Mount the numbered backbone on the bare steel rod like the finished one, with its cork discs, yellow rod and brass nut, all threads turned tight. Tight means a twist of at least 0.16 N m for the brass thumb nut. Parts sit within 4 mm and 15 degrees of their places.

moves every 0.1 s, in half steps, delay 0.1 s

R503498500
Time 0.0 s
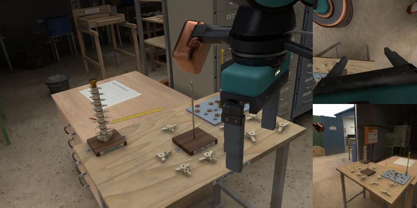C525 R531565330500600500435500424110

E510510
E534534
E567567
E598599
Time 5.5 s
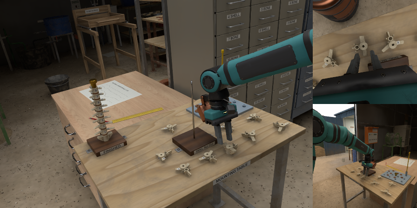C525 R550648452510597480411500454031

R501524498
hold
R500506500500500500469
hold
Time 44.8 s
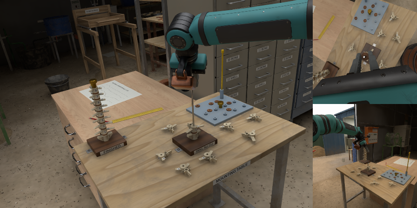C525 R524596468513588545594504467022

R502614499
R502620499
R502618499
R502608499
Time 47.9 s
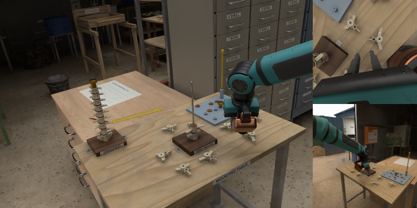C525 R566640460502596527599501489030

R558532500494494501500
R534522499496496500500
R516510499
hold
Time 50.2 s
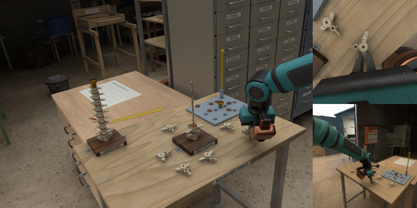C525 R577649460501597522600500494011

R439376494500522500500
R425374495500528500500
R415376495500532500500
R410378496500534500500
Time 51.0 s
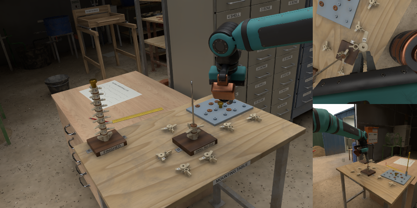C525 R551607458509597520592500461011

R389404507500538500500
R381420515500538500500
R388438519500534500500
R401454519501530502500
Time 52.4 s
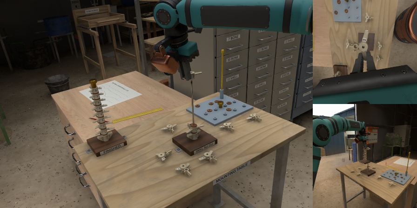C525 R519586463516597516572500431011

R500510500
R500512500
R501512499
R500510497
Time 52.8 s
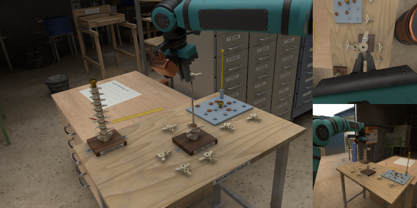C525 R518588463518597519572500431011

hold
R500502497
hold
hold
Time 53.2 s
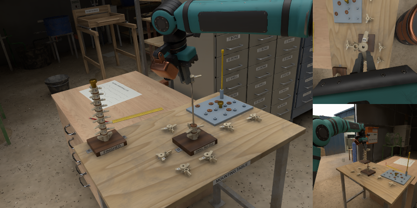C525 R518590463518596519572500431011

hold
R500510497
R500528497
R501554499499500501500
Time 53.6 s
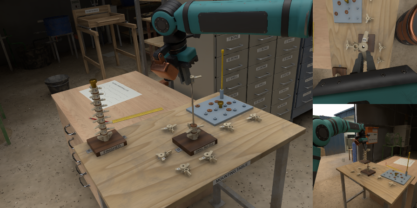C525 R518591463518596519572500431011

R500578497497500503500
R500600497
R501612499497500503500
R501618499
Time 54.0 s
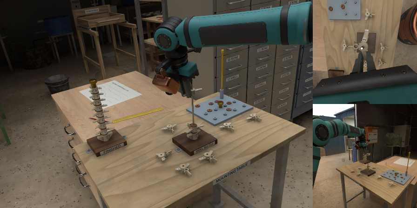C525 R518605463518597518572500431011

R501618499497500503500
R501606499
R503592500499500504500
R503566500
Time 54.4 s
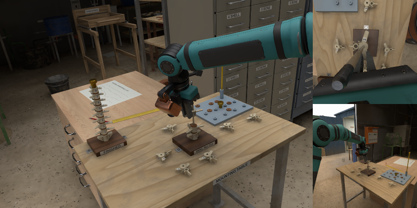C525 R518625463517597517572500431011

R503544500
R501522499
R501508499
hold
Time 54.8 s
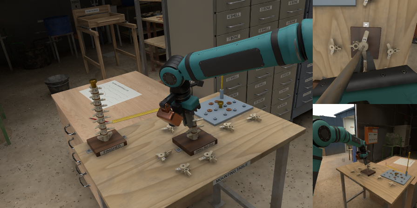C525 R518633463515597516572500431011

hold
hold
R503498500500500500515
hold
hold
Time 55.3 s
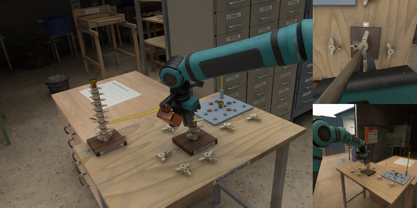C525 R518633463515597516572500431023

R501496499
R501484499
R499460499
R486444508503506497500
R461440523506518494500
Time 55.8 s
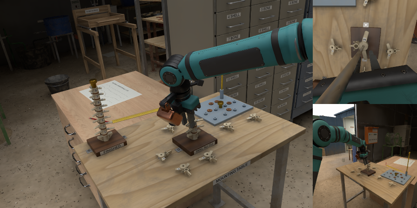C525 R518631463515597516572500431026

R450454549509528489500
R452474579510532487500
R480496605510530485509
R517518626510524487500
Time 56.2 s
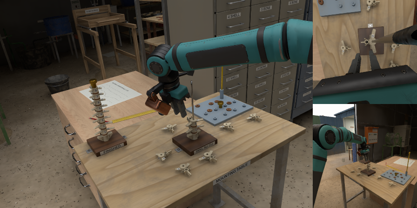C525 R511623470522596518562500422026

R552532632508516489500
R579540630507510490500
R595540622506506490500
R605536615506506490500
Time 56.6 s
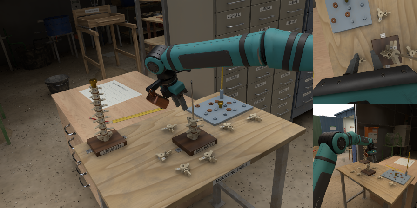C525 R517628491531593519553500415035

R611536610508504491500
R611542606508504491500
R603552597507502492500
R592560585504502493500
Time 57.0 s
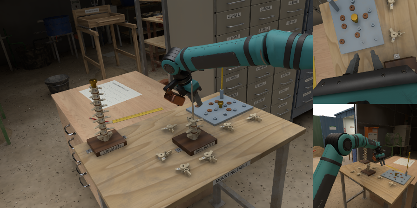C525 R535635511537590521550500413035

R573558565503502495500
R551546543
R530530524
R513512510
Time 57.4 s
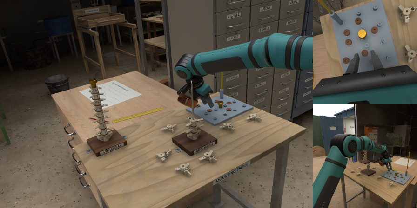C525 R548645524540589522549500413035

R505502503
hold
hold
hold
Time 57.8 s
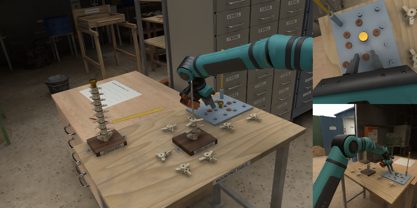C525 R550647525541589523549500413035

hold
hold
R499496497
hold
hold
R499498497
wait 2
R499506497
R499516497
R499522497
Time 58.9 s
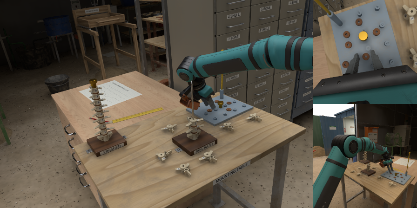C525 R550648525541589523549500413035

R501520498
hold
R501504498500500500497
hold
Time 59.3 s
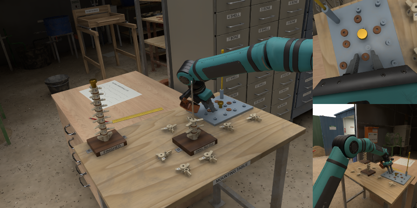C525 R550651525541589523549500413034

R499498497500500500497
hold
R501496498500500500497
hold
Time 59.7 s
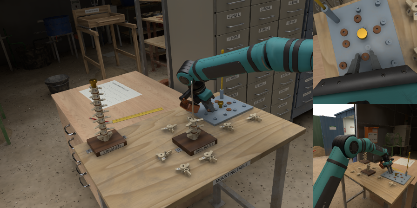C525 R550651525541589522549500413025

R501496498500500500497
hold
R501498498500500500497
R501498498
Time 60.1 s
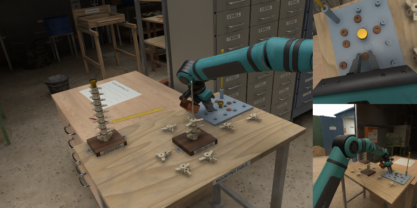C525 R550651525541589522549500413022

R501494498
R500474496
R498450492503500499500
R488416477
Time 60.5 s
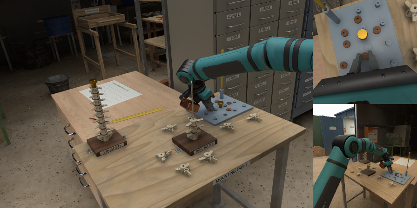C525 R550649525541589522549499413022

R477396460502500501500
R465382439503500502500
R460382425
R456386418
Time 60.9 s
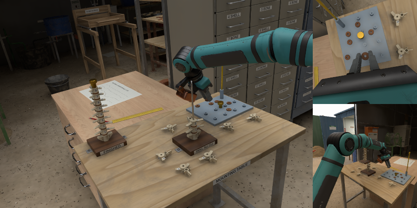C525 R545632518540588524549501413022

R454388415502502501500
R453392412502502501500
R454394406
R458400399502500501500
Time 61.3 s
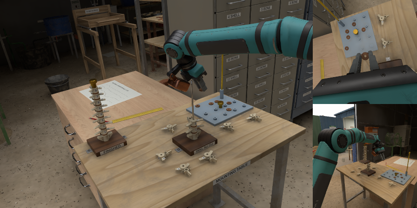C525 R537613503540588525548503413022

R461404394
R462410387502498501500
R464418388500496500500
R467428395
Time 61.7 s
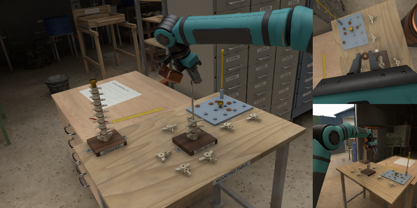C525 R530597485539588526549504413022

R473440406
R481456429500498500500
R487472451
R494486471
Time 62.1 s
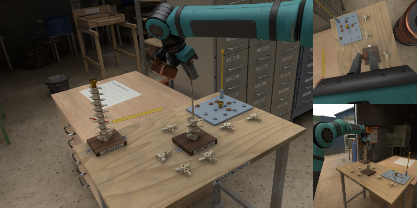C525 R525587469539588527551504414022

hold
hold
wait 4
R503498502
R505498503
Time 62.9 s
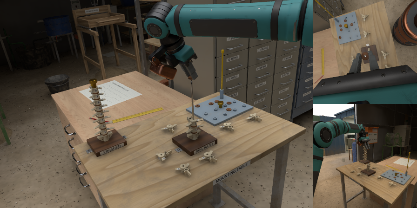C525 R525587467539588527551504414022

hold
hold
hold
R499502497
R498506496
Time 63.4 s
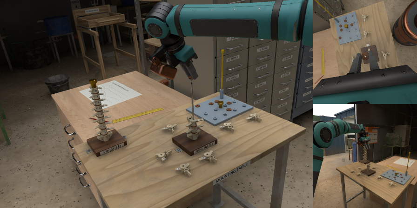C525 R525587468539588527551504414022

R498510496
R501510498
R503510499
R503508499
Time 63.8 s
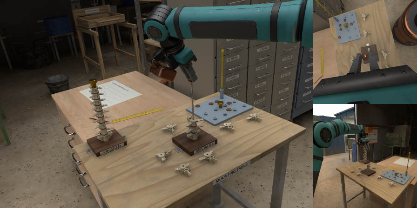C525 R524589467539588527551504414022

R503506499
hold
hold
hold
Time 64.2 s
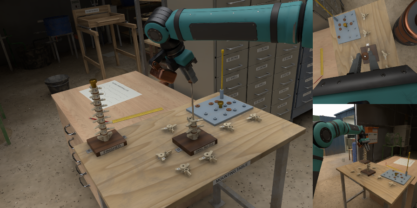C525 R524590467539588527551504414022

R500512500499500502496
R500532500
R502564501
R503590499
R503614499
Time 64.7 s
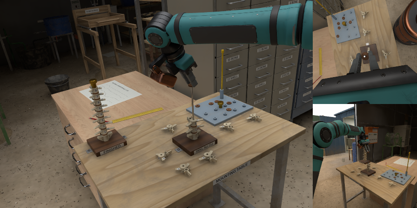C525 R524595467539588527551504414022

R501622498
R501620498
R503606499
R503580499
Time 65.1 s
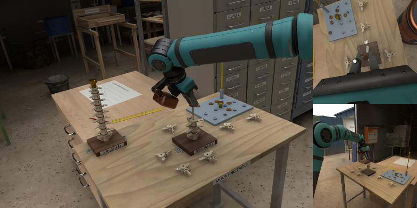C525 R524616467539588527551504414022

R503554499
R501528498
hold
hold
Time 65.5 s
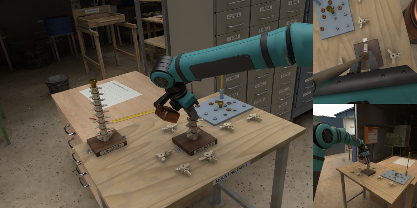C525 R524628467539588527551504414022

hold
R503496499500500500511
hold
hold
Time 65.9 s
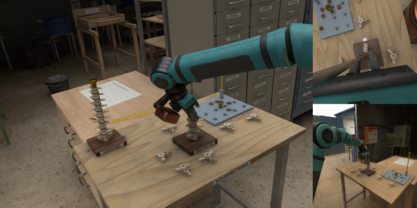C525 R524628467539588526551504414033

R503498499
R501496498
R491482492
R477468489
R457466494501504498500
